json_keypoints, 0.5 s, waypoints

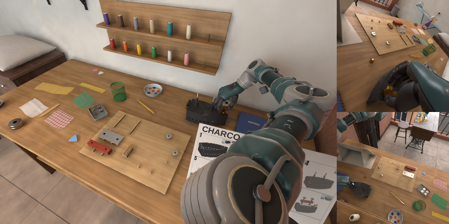R 146 -705 115, 0 0 -100, 81 59 0, 25, tips 15 27 124, 24 67 125, 6 67 125, -10 41 66, -21 39 59. Base. Head -60 45. Camera 91 -78 658, 36 -61 -71, -86 -51 0
{"arm": {"points": [146.8, -705.2, 234.7, 128.2, -718.0, 114.7, 164.5, -691.4, 114.7], "thumb": [15.3, 27.2, 124.0], "index": [24.1, 67.0, 125.0], "middle": [5.8, 67.3, 125.4], "ring": [-9.7, 40.5, 66.1], "little": [-21.2, 38.7, 59.2]}, "base": [0.0, 0.0, 0.000], "head": [-1.039, 0.779]}

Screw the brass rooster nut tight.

{"arm": {"points": [142.4, -705.5, 232.7, 126.5, -715.4, 112.7, 157.3, -694.7, 112.7], "thumb": [15.3, 31.2, 125.0], "index": [24.1, 63.0, 126.0], "middle": [6.4, 62.2, 125.4], "ring": [-9.8, 41.2, 64.4], "little": [-20.6, 38.8, 58.8]}, "base": [0.2, 0.2, 0.000]}
